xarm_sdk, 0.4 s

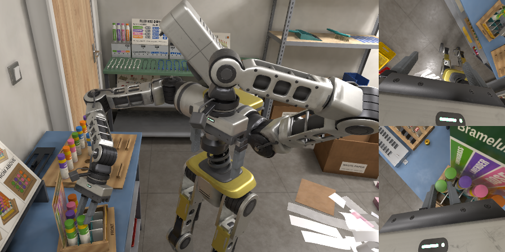R 513 -96 150, 54 18 -82, 30 -95 -1, 27. L 321 245 493, 0 0 -100, 0 -100 0, 110. Base. Camera 719 570 865, -60 -62 -50, -74 67 6
right.set_servo_cartesian([513.1, -95.7, 149.9, -179.6, -34.8, 17.2])
right.set_gripper_position(205)
left.set_servo_cartesian([320.6, 245.5, 492.9, -180.0, 0.0, 0.1])
left.set_gripper_position(850)
base.move(0.0, 0.0, 0.0)

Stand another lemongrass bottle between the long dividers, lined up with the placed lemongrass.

right.set_servo_cartesian([513.2, -95.8, 141.4, -179.7, -34.8, 17.2])
right.set_gripper_position(321)
left.set_servo_cartesian([320.4, 245.6, 492.9, -180.0, 0.0, 0.1])
